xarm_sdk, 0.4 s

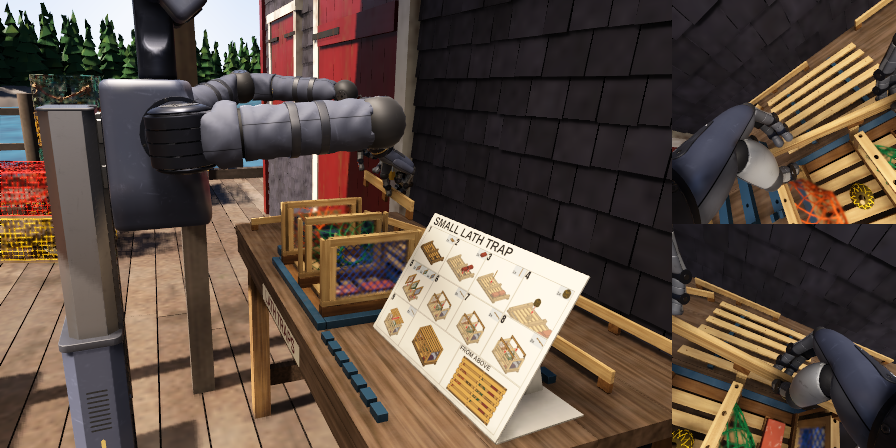R 623 85 275, 3 27 -96, 99 -11 0, 4, tips 15 36 124, 24 55 125, 5 54 125, -10 43 56, -22 42 51. L 627 247 314, -18 -6 -98, -98 3 17, 30, tips 15 -25 124, 24 -70 126, 6 -69 125, -10 -40 66, -21 -40 59. Base. Camera -2 -1052 545, 36 89 -27, 93 -37 2
right.set_servo_cartesian([623.2, 85.1, 275.5, -179.9, -15.9, 83.6])
right.set_gripper_position(32)
right.move_thumb(15.2, 35.9, 123.7)
right.move_index(24.2, 54.8, 125.1)
right.move_middle(5.4, 54.2, 124.9)
right.move_ring(-10.2, 42.8, 55.7)
right.move_little(-21.8, 41.9, 50.8)
left.set_servo_cartesian([627.1, 246.8, 314.1, 170.0, -3.8, -91.2])
left.set_gripper_position(264)
left.move_thumb(14.9, -24.7, 124.3)
left.move_index(24.1, -69.5, 125.6)
left.move_middle(6.1, -69.5, 125.1)
left.move_ring(-9.6, -40.4, 66.0)
left.move_little(-21.5, -39.6, 59.2)
base.move(0.0, 0.0, 0.0)

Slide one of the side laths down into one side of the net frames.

right.set_servo_cartesian([623.0, 84.5, 269.1, -180.5, -15.5, 85.3])
right.set_gripper_position(0)
right.move_thumb(16.4, 54.9, 116.2)
right.move_index(21.9, 45.1, 121.2)
right.move_middle(5.5, 45.3, 121.1)
right.move_ring(-10.5, 42.3, 56.2)
right.move_little(-21.4, 41.9, 50.8)
left.set_servo_cartesian([626.5, 246.5, 308.7, 170.0, -3.8, -91.1])
left.set_gripper_position(257)
left.move_thumb(15.1, -24.8, 124.3)
left.move_index(24.1, -68.5, 125.6)
left.move_middle(6.1, -69.6, 125.1)
left.move_ring(-9.6, -40.5, 65.9)
left.move_little(-21.3, -39.6, 59.3)
base.move(-0.1, 0.0, 0.0)
